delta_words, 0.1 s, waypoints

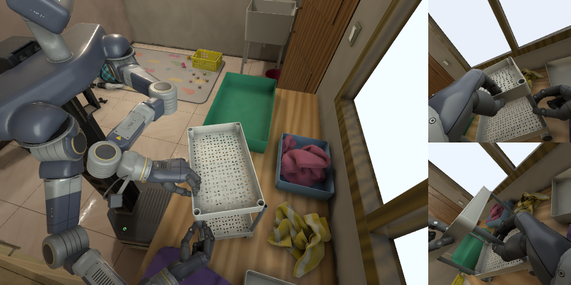R -37 601 182, 10 10 99, 99 2 -10, 8, tips 16 34 124, 26 57 126, 7 58 125, -10 41 57, -22 41 52. L -58 512 246, 43 90 -11, -89 40 -19, 0, tips 14 -41 123, 19 -53 124, 5 -53 125, -10 -42 56, -22 -42 51. Base. Camera 788, 1 76 64, 100 -1 0

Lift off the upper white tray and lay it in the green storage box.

R down 1 tipaway 0 close 8t504533484i495482492m498484492r500500500l500501499 L up 5 tipaway 1 ccw 1 open 1t505471485i501517492m500518489r500500500l501501501 B500500500
